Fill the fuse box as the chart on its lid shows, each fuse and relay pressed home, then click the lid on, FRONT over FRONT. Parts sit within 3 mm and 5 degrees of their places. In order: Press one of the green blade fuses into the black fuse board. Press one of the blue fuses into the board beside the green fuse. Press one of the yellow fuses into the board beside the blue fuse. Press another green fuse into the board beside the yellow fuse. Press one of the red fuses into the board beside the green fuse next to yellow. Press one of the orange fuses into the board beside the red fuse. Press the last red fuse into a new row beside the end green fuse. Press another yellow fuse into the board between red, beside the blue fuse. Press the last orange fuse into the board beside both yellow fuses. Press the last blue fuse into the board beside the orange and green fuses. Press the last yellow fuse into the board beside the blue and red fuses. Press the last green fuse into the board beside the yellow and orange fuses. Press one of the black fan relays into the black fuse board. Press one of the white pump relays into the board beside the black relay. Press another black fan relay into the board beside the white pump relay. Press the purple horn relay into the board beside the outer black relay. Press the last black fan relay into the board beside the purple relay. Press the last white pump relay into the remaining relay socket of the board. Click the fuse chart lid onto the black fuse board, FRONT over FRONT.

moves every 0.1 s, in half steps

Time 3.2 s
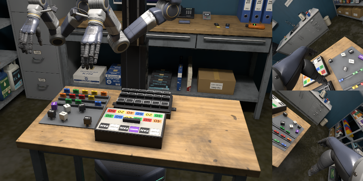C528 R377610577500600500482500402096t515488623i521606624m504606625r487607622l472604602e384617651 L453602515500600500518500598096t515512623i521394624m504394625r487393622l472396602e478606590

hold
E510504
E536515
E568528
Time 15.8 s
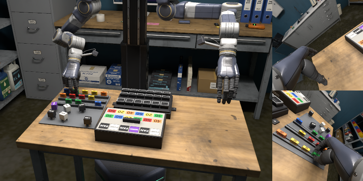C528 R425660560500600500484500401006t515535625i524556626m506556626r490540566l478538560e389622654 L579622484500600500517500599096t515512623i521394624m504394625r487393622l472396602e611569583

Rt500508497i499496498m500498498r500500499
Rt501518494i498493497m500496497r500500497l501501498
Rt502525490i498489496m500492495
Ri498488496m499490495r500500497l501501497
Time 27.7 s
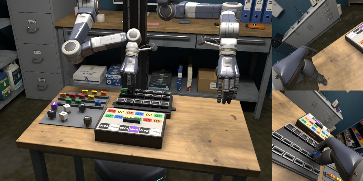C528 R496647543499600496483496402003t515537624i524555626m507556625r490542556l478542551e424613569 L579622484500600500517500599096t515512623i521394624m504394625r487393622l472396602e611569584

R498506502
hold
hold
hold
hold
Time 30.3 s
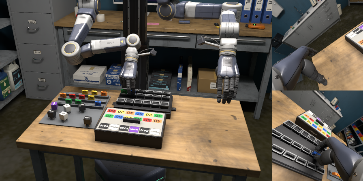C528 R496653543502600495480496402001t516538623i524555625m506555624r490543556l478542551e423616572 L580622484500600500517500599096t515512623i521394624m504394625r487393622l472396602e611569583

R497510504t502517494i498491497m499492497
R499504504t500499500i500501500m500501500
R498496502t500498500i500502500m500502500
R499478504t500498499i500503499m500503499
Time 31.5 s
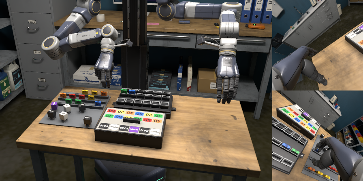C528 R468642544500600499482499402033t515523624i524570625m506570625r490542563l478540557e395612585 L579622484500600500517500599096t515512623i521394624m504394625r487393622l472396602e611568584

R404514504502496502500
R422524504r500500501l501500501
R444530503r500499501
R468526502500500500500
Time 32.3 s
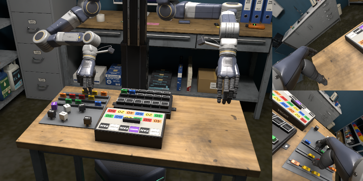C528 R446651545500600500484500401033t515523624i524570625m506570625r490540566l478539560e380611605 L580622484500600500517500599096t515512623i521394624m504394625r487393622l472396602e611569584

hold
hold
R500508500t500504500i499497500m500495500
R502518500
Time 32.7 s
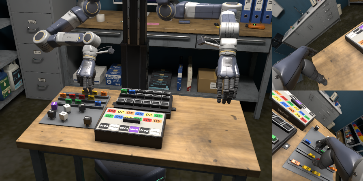C528 R446652545500600500484500401031t516523624i524570625m506570625r490540566l478539560e380611605 L579622484500600500517500599096t515512623i521394624m504394625r487393622l472396602e611569584

R502526502t499504500i500497500e500502502
R500528502t499504500i500497500m500495500
R498526502i500497500
R498524502t500504500i500497500m500495500
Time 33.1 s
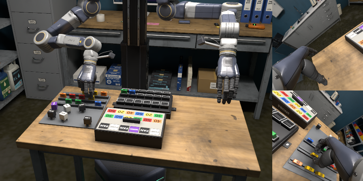C528 R447657544500600500484500401021t515528624i524566625m506563625r490540566l478539560e380612606 L579622484500600500517500599096t515512623i521394624m504394625r487393622l472396602e611569584

R501516504t500504500i500497500m500495500
R500508502t500504500i500497500m500495500
Rt500504500i500497500m500495500
Rt500504500i500496500m500495500
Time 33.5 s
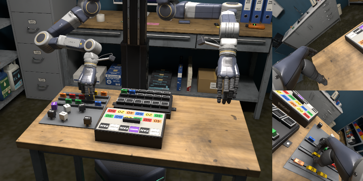C528 R447660545500600500484500401011t515533624i524562625m506557625r490540566l478539560e381613607 L579622484500600500517500599096t515512623i521394624m504394625r487393622l472396602e611569584

R498500502t500504500m500495500
Rt500499500i500496500m500500499
R498500502500498500500i500496500m500500499
hold
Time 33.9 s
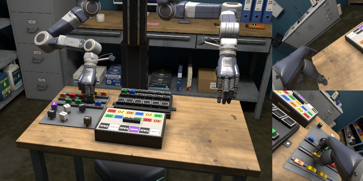C528 R447660544500600500485500401009t515533624i524557625m507556625r490540566l478539560e380613607 L579622484500600500517500599096t515512623i521394624m504394625r487393622l472396602e611569584

Ri500496500
R498496502i500496500
R499480504i500497500
R501458504t501510498i499498499m499496499r500500499l500500499
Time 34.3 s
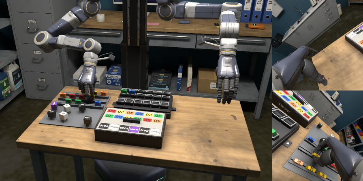C528 R447659544500600500485500401008t515532624i524555626m507556625r490540566l478539560e380612607 L579622484500600500517500599096t515512623i521394624m504394625r487393622l472396602e611569584

R506432501t502518494i498494497m499493497r500500497l501500497e500486472
R514416500t503524491i498491496m499490495e508482453
R542422501498502500500t502521492r500500497l501501497e531490425
R570442499i498488495m499489494r500500497l501501497e558498406
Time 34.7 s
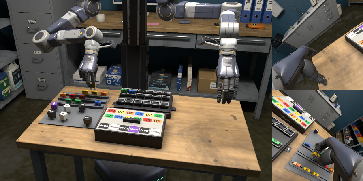C528 R451642544500600499484499401004t515536624i524555625m506555625r490540563l479539557e383610597 L579622484500600500517500599096t515512623i521394624m504394625r487393622l472396602e611569584

R590468496498500500500e578504403
R598488495498500500500r500500497l500500498e589506412
R602498497r500501497l500500498e595504423
R601500499498500500500e599500435
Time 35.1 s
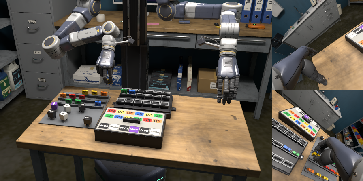C528 R472638543499600499484499401003t515536624i525554625m505555625r490540559l479540554e402610577 L580622484500600500517500599096t515512623i521394624m504394625r487393622l472396602e611569584

R601500499496500501500t502521492r500501498l500501498e600496445
R600500497e599494455
R598502497498500498500e596492465
R593508498498500498500r499501499l500501499e587492475
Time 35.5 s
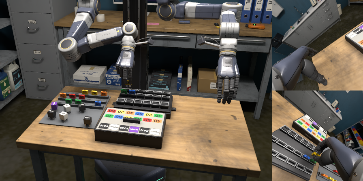C528 R495639542499600497484497401003t515536624i525554625m505555625r490541557l479541552e424609567 L580622484500600500517500599096t515512623i521394624m504394625r487393622l472396602e611569584

R570522499e565498490
R546532500
R520530501i496489495r500501499
R504520501
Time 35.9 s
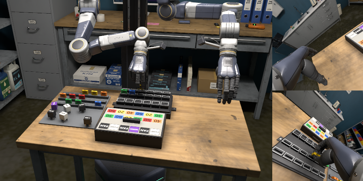C528 R506644541499600497484496401003t515536624i524554625m505555625r490542557l478541551e434610566 L580622484500600500517500599096t515512623i521394624m504394625r487393622l472396602e611569584

R496514502
R496512502
R498506502
hold
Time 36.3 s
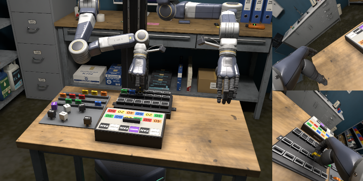C528 R506647541499600496484496401003t515536624i523554625m505554625r490542556l478541551e433611567 L579622484500600500517500599096t515512623i521394624m504394625r487393622l472396602e611569584

hold
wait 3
R500504502
R500508502500502500500t501520492r500501499
R500512502
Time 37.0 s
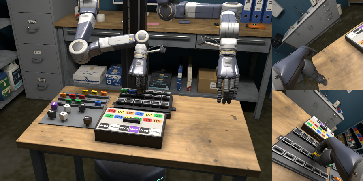C528 R506648541499600496483496401003t515536624i523554625m505554625r490542556l478541551e434612567 L579622484500600500517500599096t515512623i521394624m504394625r487393622l472396602e611569584

R498512502
R498510502
R498508502
R498508502
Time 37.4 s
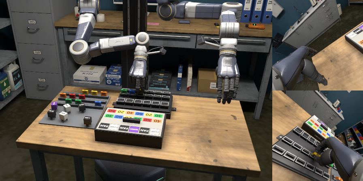C528 R506650541499600496483496402003t514536624i523554625m505554625r490543556l478541551e434612568 L580622484500600500517500599096t515512623i521394624m504394625r487393622l472396602e611569584

hold
hold
R496508502t502526489i498486494m500487493r500500501
R497512504t506543475i496477488m499479487l500500501
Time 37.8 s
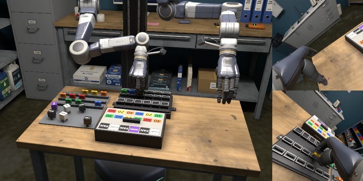C528 R507650541499600496483496402003t514536624i523554625m505554624r490543556l478541551e434613568 L580622484500600500517500599096t515512623i521394624m504394625r487393622l472396602e611569584

R495520505t510552461i494471482m499473481
R495526507i493471482e495506505
R493534509t509552461i493470481m497472481r500500499l500500499e495508505
R493538509t510552459i493471482
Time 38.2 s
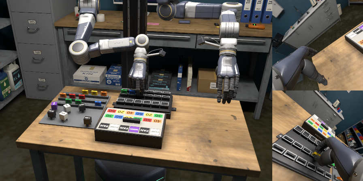C528 R506653541500600495483495402001t515537623i524554625m506554624r490543557l478541552e433613568 L580622484500600500517500599096t515512623i521394624m504394625r487393622l472396602e611569583

R493534509
hold
hold
R497522504t504531485i496484493m498485492
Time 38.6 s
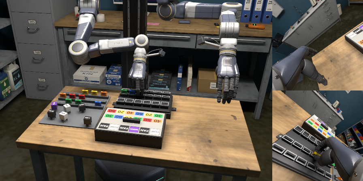C528 R506653541500600494483495402001t515538623i524554625m507554624r490543556l478541551e432613568 L580622484500600500517500599096t515512623i521394624m504394625r487393622l472396602e611569583

R497512504t500501500i500500501m500499500
R498504502t500499500i500502500m499501500
R500496502t499498500i500503500m498502500
R499476504t500498499i500504499m499504500
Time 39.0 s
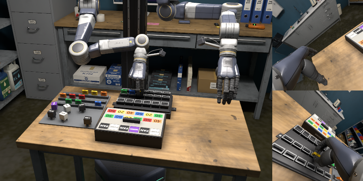C528 R506652541499600497483497402008t515534624i524557625m507556624r490543556l478541551e433613568 L580623483500600500517500599096t515512623i521394624m504394625r487393622l472396602e611569583

R492456503t500494500i500508500m500509500r500499502l500500501
R460452499t500487500i500513500m499514500r500497503l501497503e469482492
R425460496t500490501m500511501r500498506l501498505e430486501
R402476492r500499504l501499503e410496518
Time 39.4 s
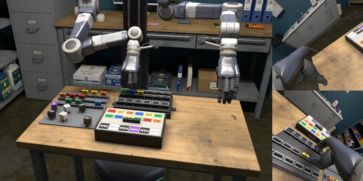C528 R495643540500600496483496402031t515523624i524569625m507570625r490540560l478539555e426610567 L580622484499600500517500599096t515512623i521394624m504394625r487393622l472396602e611569584

R394492491502500500500t500499501l501500502e401504533
R394498491m500501500r500500502l500501503e401504543
R394498493502498502500e402500551
R396498493r500500502l500500503e405496559
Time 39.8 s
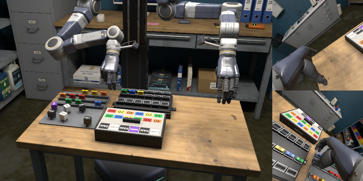C528 R472642538499600498484498401033t515523625i524570625m507571625r490540563l478540558e404611576 L579622484500600500517500599096t515512623i521394624m504394625r487393622l472396602e611569584

R396500491r500500502e410492566
R394500489502500500500r500500502e415490575
R392500490r500500502l501500501e422488581
R394508491e432488585
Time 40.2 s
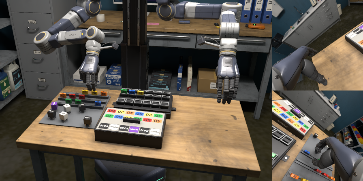C528 R452642536500600499484499401033t515523625i524570625m507571625r490540565l479539559e385609593 L579622484500600500517500599096t515512623i521394624m504394625r487393622l472396602e611569584

R402516492e446488582
R421522494502500500500
R443528497
R468526500
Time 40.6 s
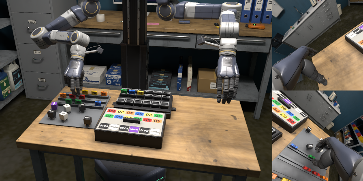C528 R435647534500600500484500401033t515523625i524570625m507571625r490540566l479540560e376608608 L579622484500600500517500599096t515512623i521394624m504394625r487393622l472396602e611569584

R486520500
R496514501
R498512502
hold
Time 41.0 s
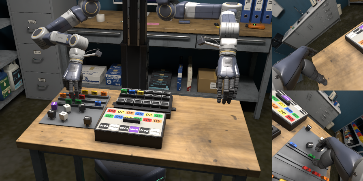C528 R433651534500600500484500401033t515523625i524570625m507571625r490540566l479540560e376609611 L579622484500600500517500599096t515512623i521394624m504394625r487393622l472396602e611569584

hold
hold
R500508502t500506500i500496500m500495500
R500518502
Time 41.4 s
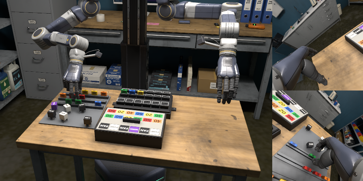C528 R433652534500600500484500401028t515525625i524568625m507569625r490540566l479540560e376609611 L579622484500600500517500599096t515512623i521394624m504394625r487393622l472396602e611569584

R498524502i500496500m500495500
R498526502t500505500i500496500m500495500
R500526502t500504500i500496500m500495500
R500522502t500504500i500496500m500495500
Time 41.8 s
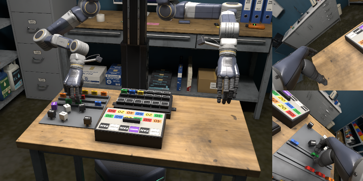C528 R433658534500600500484500401016t516531625i524563625m507562625r490540566l479540560e378612613 L579622484500600500517500599096t515512623i521394624m504394625r487393622l472396602e611569584

R498516502t500505500i500496500m500495500e500500500
R498508502t499505500i500496500m500495500
Rt499505500i500496500m500495500
R498500502t500505500i500495500m500495500
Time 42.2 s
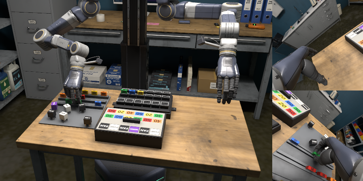C528 R433660534500600500484500401007t515536625i524559625m507557626r490540566l479540560e377612613 L579622484500600500517500599096t515512623i521394624m504394625r487393622l472396602e611569584

Rt500501500i500495500m499500500
Rt500503499i500499500m499498499
Rt501512496i499497498m499495497r500500499l500500499
Rt502521493i498494497m500490496r500500497l500500497
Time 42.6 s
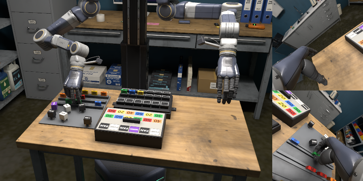C528 R433660534500600500484500401005t515537625i524558625m506556625r490540565l479540559e377612613 L579622484500600500517500599096t515512623i521394624m504394625r487393622l472396602e611569584

Rt503525490i498490496m500488494
R500496502t502523490r500500497
R500480502i498489496r500500497l501500498
R500458502m498488494l501501498
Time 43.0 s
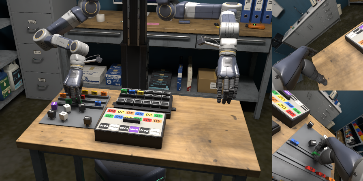C528 R433657534500600500484500401003t515538624i524557625m508556625r490540561l479540556e377611613 L579622484500600500517500599096t515512623i521394624m504394625r487393622l472396602e611569584

R504430503t502522491r500500497l501501498
R517414504l500500498e493470461
R543422507r500501497l500500498e508474436
R573444507498500500500e530488418
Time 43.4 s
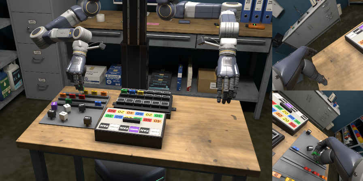C528 R440641535500600499484499401003t515538624i524557625m507556625r491541558l479540553e377606604 L579622484500600500517500599096t515512623i521394624m504394625r487393622l472396602e611569584

R592470506l500501498e549502409
R600488507e563506409
R602498509r499501499e574508414
R602500511498500500500e581506421
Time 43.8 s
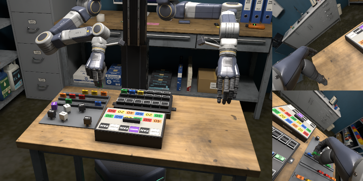C528 R462638536500600499484499401003t515538624i524557625m507556625r490542557l479541552e390607585 L580623484500600500517500599096t515512623i521394624m504394625r487393622l472396602e611569584

R602500511e588506428
R602500509r500501499l500501499e593502436
R602500509498500500500e596500443
R600498509e599496453
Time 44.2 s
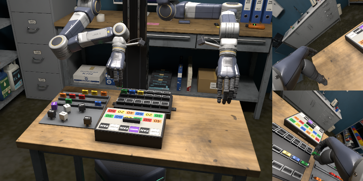C528 R484638537499600497484497401003t515538624i524557625m507556625r490542556l478542551e410608570 L580622484500600500517500599096t515512623i521394624m504394625r487393622l472396602e611569584

R600498509498500498500e598490461
R602500509
R600502509498500498500
R594506510
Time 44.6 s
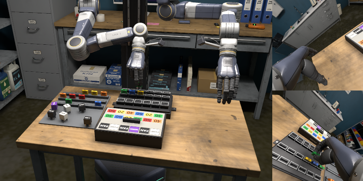C528 R507639539499600496483496401003t515538624i524557625m507556625r490542556l478542551e432606564 L580622484500600500517500599096t515512623i521394624m504394625r487393622l472396602e611569584

R572520509
R547532506e543500503
R521530503498500500500
R504522503
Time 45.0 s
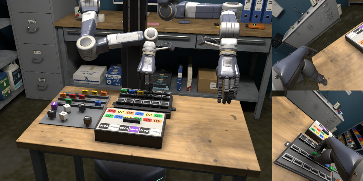C528 R516645539499600496483496402003t515538624i524557625m507556625r490542556l478542551e443606564 L580622484500600500517500599096t515512623i521394624m504394625r487393622l472396602e611568584

R499516504
R498512502
hold
hold
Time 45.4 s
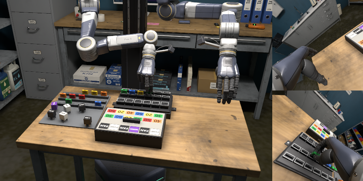C528 R516647539499600496483496402003t515538624i524557625m507556625r490542556l478542551e443607565 L580622484500600500517500599096t515512623i521394624m504394625r487393622l472396602e611568584

hold
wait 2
R499502504502496500500
R499508506506492499500
R497512504
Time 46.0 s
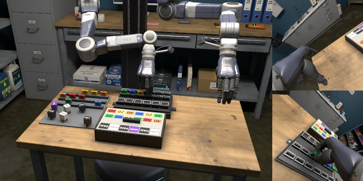C528 R516648540499600498487498401003t515538624i524557625m507556625r490542556l478542551e442608565 L580622484500600500517500599096t515512623i521394624m504394625r487393622l472396602e611568584

R496512502
R498510502
R499510504
hold
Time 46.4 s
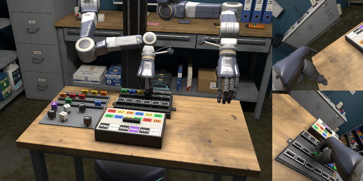C528 R516650540500600498487498401003t515538624i524557625m507556625r490542556l478542551e441609565 L580622484500600500517500599096t515512623i521394624m504394625r487393622l472396602e611568584

hold
R496510502t503528487i497487495m498485492
R497514504t506544472i495478489m497476485r500500501l500499501
R495522507t510553458i494471483m496470479
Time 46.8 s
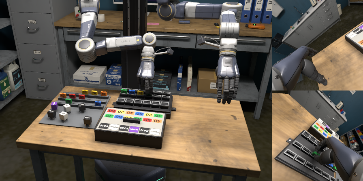C528 R516650540500600498487498401002t515539624i524557625m507556625r490542556l478542551e441609566 L579622484500600500517500599096t515512623i521394624m504394625r487393622l472396602e611569584

R495528507r500501500
R493536509l500500499
R491542511t510553457m497471480
R493538509
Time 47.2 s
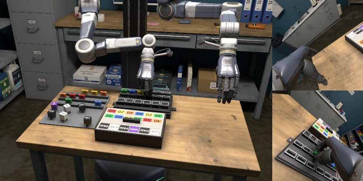C528 R516652540501600496487496401001t515540623i523557625m507556624r490543556l478541551e440610566 L580622484500600500517500599096t515512623i521394624m504394625r487393622l472396602e611569583

R491534509504500503500e498506502
hold
hold
R493522507t507544472i496477489m498477487
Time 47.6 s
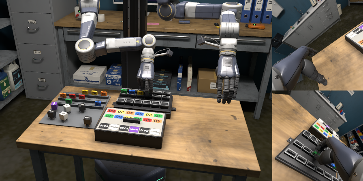C528 R516652540501600496487496401001t515540623i523557625m506556624r490543556l478541551e440610566 L580622484500600500517500599096t515512623i521394624m504394625r487393622l472396602e611569583

R497512504t502517493i499492497m499492496
R496504502t500499500i500501500m500501500
R496496502t500498500i500502500m500502500
R497478504t500498500i500503500m500503500
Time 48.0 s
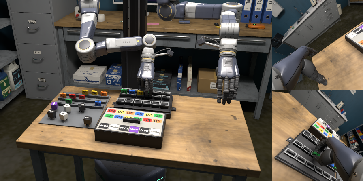C528 R516652540499600498487498401007t516536624i523559625m506558625r490543556l478541551e441610566 L579623484500600500517500599096t515512623i521394624m504394625r487393622l472396602e611569583

R493460505t500497500i500504500m500503500
R462454505t500487500i500512500m500511500r500498503l501499503e472482489
R428460507t500487500m500511500r500499503
R404474508i500507500r500498506l501498506
